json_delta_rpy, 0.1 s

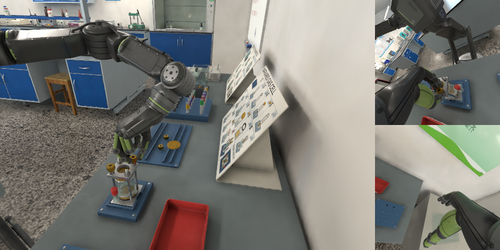R 502 -148 423, 0 0 -100, 100 0 0, 96, tips 15 -12 123, 21 106 124, 4 106 125, -13 107 122, -28 104 102. L 475 284 135, 1 -13 -99, 69 72 -9, 10, tips 14 -34 124, 24 -60 126, 6 -59 125, -10 -41 57, -22 -41 51. Base. Camera 787 -55 467, -38 79 -48, 90 44 1

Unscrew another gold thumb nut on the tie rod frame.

{"left": {"position": {"x": -0.2, "y": -0.4, "z": 0.0}, "rotation": {"roll": 0.0, "pitch": -0.1, "yaw": 12.6}, "grip": 0.00}}
